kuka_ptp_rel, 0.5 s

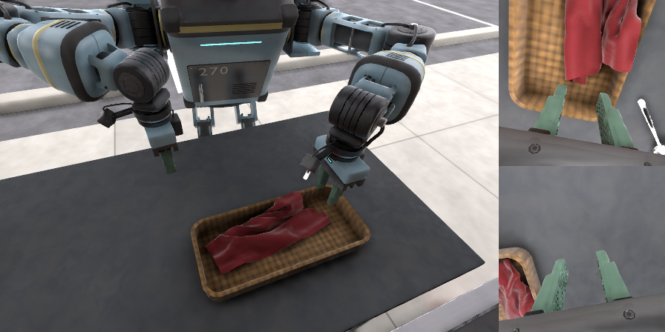R joints 142 44 -107 114 -77 82 143, 465 -194 142, 0 -1 -100, -97 -25 0, 35. L joints 126 27 -95 81 95 -89 -28, 591 148 113, 1 0 -100, -99 -14 -1, 36. Torso joints 349. Base. Camera 897 -99 552, -68 15 -72, 20 98 2

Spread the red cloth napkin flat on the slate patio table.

R: PTP_REL {A1 -0.03, A2 -0.11, A3 0.00, A4 -0.11, A5 0.01, A6 0.01, A7 -0.01}
L: PTP_REL {A1 -0.26, A2 -0.43, A3 0.52, A4 1.98, A5 -0.09, A6 0.26, A7 1.37}
SET_base({forward 15.1, left 0.2, turn_left 1.50})
